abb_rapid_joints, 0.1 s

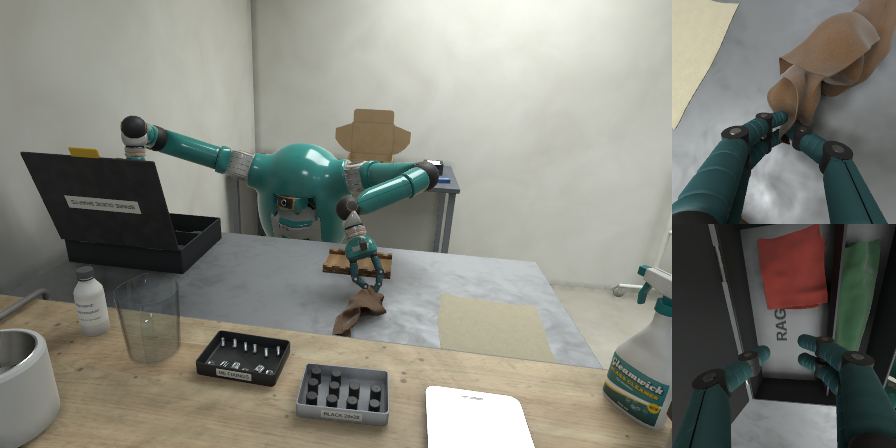R joints 141 102 -93 97 -74 97 26, 490 -421 173, 14 0 -99, -99 0 -14, 30, tips 0 -24 145, 12 23 147, -12 23 146. L joints 120 78 -93 106 -114 82 -18, 610 340 31, 43 38 -82, 30 -92 -27, 0, tips 0 7 147, 12 -4 148, -12 -4 148. Torso joints 370. Base. Camera 1670 389 621, -92 -14 -36, -16 99 3
T_ROB_R: MoveAbsJ [141.1,101.6,-93.3,97.4,-73.8,96.9,25.7], vmax, fine, tool0;
T_ROB_R: g_MoveTo 30.0;
T_ROB_R: Set_thumb [0.0,-24.0,145.4];
T_ROB_R: Set_index [11.5,23.1,146.8];
T_ROB_R: Set_middle [-11.5,23.1,146.4];
T_ROB_L: MoveAbsJ [120.0,78.0,-93.1,106.2,-114.5,81.8,-17.8], vmax, fine, tool0;
T_ROB_L: g_MoveTo 0.0;
T_ROB_L: Set_thumb [0.0,7.2,146.8];
T_ROB_L: Set_index [11.5,-3.7,148.2];
T_ROB_L: Set_middle [-11.5,-3.8,147.7];
Set_torso [369.5];
Set_base [0.0,0.0,0.0];

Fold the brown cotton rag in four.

T_ROB_R: MoveAbsJ [141.0,101.5,-93.2,97.5,-73.1,96.7,26.0], vmax, fine, tool0;
T_ROB_R: g_MoveTo 30.4;
T_ROB_R: Set_thumb [0.0,-24.7,145.4];
T_ROB_R: Set_index [11.5,23.2,146.6];
T_ROB_R: Set_middle [-11.5,23.1,146.7];
T_ROB_L: MoveAbsJ [120.5,78.4,-92.7,106.1,-113.3,81.8,-19.7], vmax, fine, tool0;
T_ROB_L: Set_thumb [0.0,-3.6,142.3];
T_ROB_L: Set_index [11.5,5.5,144.4];
T_ROB_L: Set_middle [-11.5,4.4,144.2];
Set_base [0.0,0.1,0.0];
